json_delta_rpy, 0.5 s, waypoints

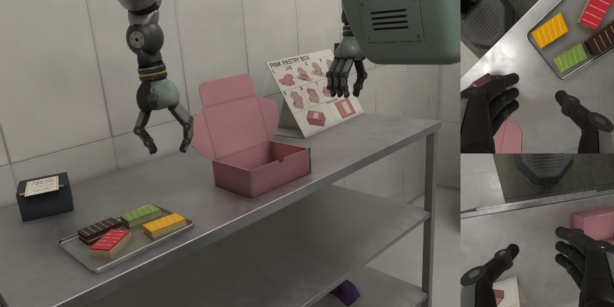R 416 -265 997, 1 18 -98, 4 98 18, 53, tips 0 -36 145, 23 35 147, 0 35 146, -23 34 147. L 503 278 969, -1 -6 -100, 65 76 -6, 53, tips 0 36 145, 23 -35 146, 0 -35 146, -23 -35 146. Base. Camera -317 743 1214, 76 -59 -29, -63 -77 -10

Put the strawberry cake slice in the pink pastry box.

{"right": {"position": {"x": -0.4, "y": 1.2, "z": 0.3}, "rotation": {"roll": -0.1, "pitch": 0.0, "yaw": 0.0}, "grip": 0.43, "thumb": {"thumb_x": 0.0, "thumb_y": -0.4, "thumb_z": 0.0}, "index": {"index_x": 0.0, "index_y": 0.6, "index_z": 0.0}, "middle": {"middle_x": 0.0, "middle_y": 0.4, "middle_z": 0.0}, "ring": {"ring_x": 0.0, "ring_y": 0.4, "ring_z": 0.0}}, "left": {"position": {"x": -41.4, "y": 181.6, "z": -86.1}, "rotation": {"roll": 3.8, "pitch": -0.2, "yaw": -15.7}, "grip": 0.43, "thumb": {"thumb_x": 0.0, "thumb_y": 0.4, "thumb_z": 0.0}, "index": {"index_x": 0.0, "index_y": -0.5, "index_z": -0.1}, "middle": {"middle_x": 0.0, "middle_y": -0.3, "middle_z": -0.2}, "ring": {"ring_x": 0.0, "ring_y": -0.3, "ring_z": -0.1}}, "base": {"forward": 0.1, "left": 0.1, "turn_left": 0.0}}
